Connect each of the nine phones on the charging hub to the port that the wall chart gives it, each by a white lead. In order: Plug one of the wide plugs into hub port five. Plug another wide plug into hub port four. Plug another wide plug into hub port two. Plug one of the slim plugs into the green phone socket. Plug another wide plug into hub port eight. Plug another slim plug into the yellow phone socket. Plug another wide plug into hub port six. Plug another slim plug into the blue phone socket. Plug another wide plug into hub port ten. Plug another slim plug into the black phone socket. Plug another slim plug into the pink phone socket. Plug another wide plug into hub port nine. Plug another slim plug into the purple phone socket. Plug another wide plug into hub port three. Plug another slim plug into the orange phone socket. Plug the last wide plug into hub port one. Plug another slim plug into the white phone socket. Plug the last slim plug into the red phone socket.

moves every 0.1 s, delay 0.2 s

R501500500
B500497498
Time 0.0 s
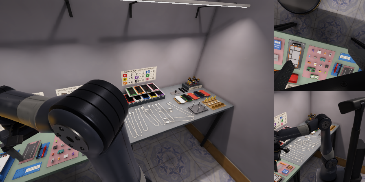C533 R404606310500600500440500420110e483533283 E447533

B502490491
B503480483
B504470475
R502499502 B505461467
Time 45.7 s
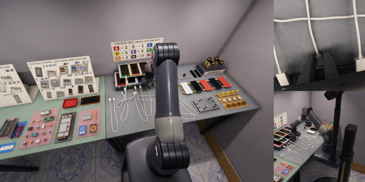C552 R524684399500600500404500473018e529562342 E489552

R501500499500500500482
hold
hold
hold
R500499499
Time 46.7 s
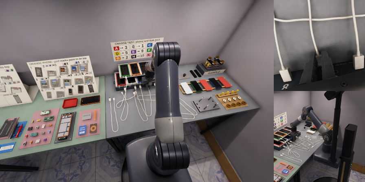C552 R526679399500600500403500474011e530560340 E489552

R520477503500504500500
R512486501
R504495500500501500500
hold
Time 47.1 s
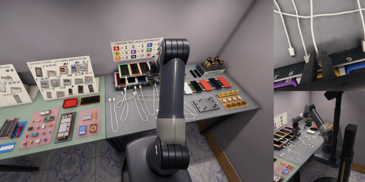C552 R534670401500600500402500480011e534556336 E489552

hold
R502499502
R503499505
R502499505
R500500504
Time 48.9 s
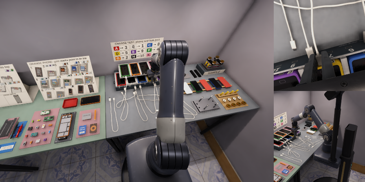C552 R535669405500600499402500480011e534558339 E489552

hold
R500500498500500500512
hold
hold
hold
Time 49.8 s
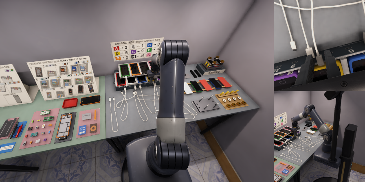C552 R535669405500600500402500480023e535557338 E489552

R530500484500489500500
R539506480500485500500
R543512477500484500500
R543515477500484500500
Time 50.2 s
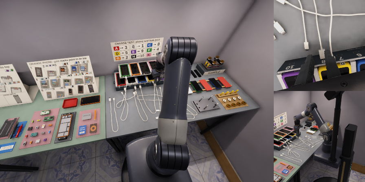C552 R544665400500600500405500469023e539553334 E489552

R539514479500485500500
R533512482500489500500
R522508488500494500500
R509503495
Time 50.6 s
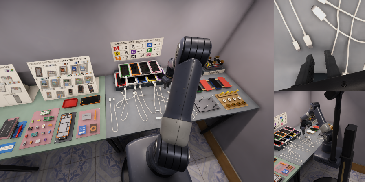C552 R562671391500600500415500447023e549552332 E489552

hold
R500500499
hold
R501508500
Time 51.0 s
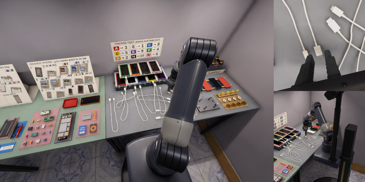C552 R568673388500600500418500443023e552553331 E489552

R502523501
R503528501
R502521500
R500511499
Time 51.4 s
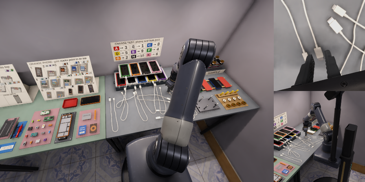C552 R569680388500600499418500443023e554558335 E489552

hold
hold
R500500499500500500477
hold
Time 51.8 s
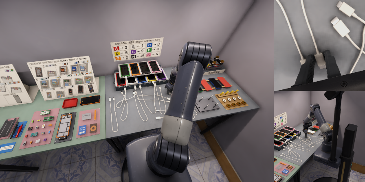C552 R569684389500600500418500443024e554560337 E489552

hold
hold
hold
R499495499
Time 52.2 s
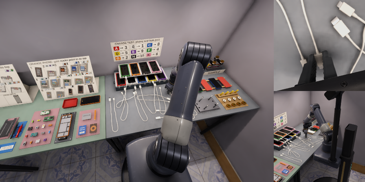C552 R569684388500600500418500443015e554560337 E489552

R497488499
R487482501500501500500
R476478504500502500500
R467475505500506500500
R463472505500510500500
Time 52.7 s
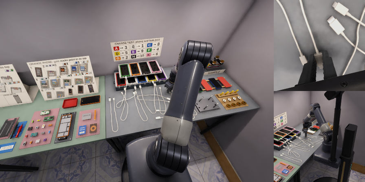C552 R567679389500600500418500443015e552557335 E489552

R461474505500511500500
R459477506500512500500
R457485507500512500500
R456492507500511501500
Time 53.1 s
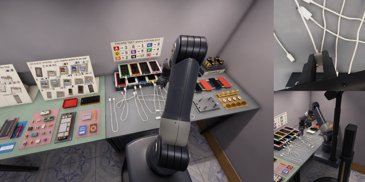C552 R551668391500600500411500454015e543550331 E489552

R461501506500510501500
R467509505500509500500
R473518504500508500500
R478525503500507501500
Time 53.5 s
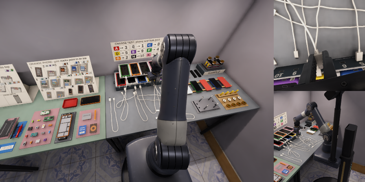C552 R532665394500600500405500470015e533550331 E489552

R482526502501504501500
R485522501501501500500
R492512500
R498503500
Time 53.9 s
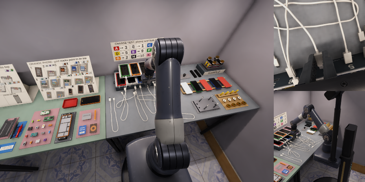C552 R522675396500600500402500480015e528556336 E489552

hold
hold
hold
R500499502
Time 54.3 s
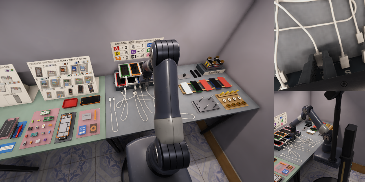C552 R519678396500600500402500480015e526558338 E489552

R500499504
R499499505
R499499505
R499499506
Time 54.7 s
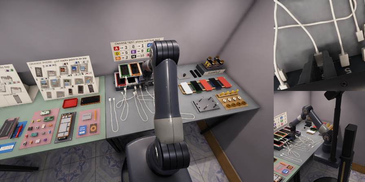C552 R519678397500600500402500480015e526558338 E489552

R499499508
R499499510
R498499511
hold
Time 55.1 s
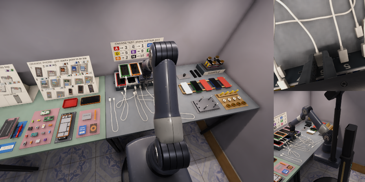C552 R519678400500600498402500480015e526560340 E489552

hold
R500499502
R501499498
hold
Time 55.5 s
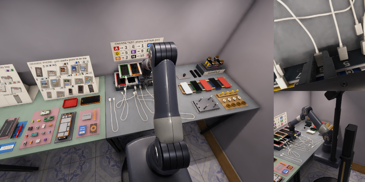C552 R519678401500600499402500480015e526561340 E489552

hold
R500499498
hold
R500499498500500500510
R501499498500500500508
